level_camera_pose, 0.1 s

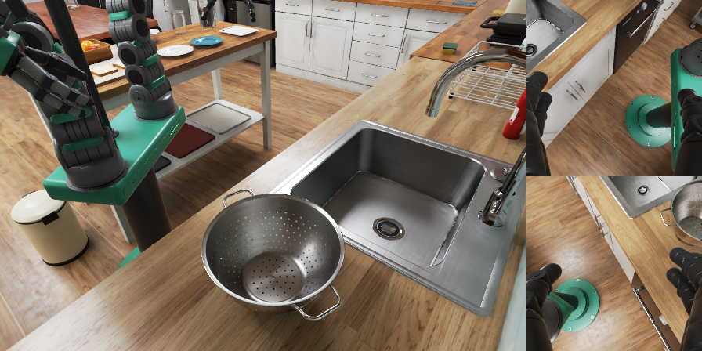R -326 207 525, 63 71 32, 40 5 -91, 111, tips 0 -64 146, 12 63 147, -12 63 147. L -111 204 1061, -5 71 -71, -100 0 7, 126, tips 0 75 145, 12 -74 147, -12 -74 147. Camera 1451, -2 61 79, 100 3 0
R419552381563571532540505409111t500500500i500500500m500500500 L472551515495571429400500507126t500500500i500500500m500500500

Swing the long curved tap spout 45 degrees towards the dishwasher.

R431554386562574527544496410095t500507500i500489500m500489500 L472551515495570429400500507126
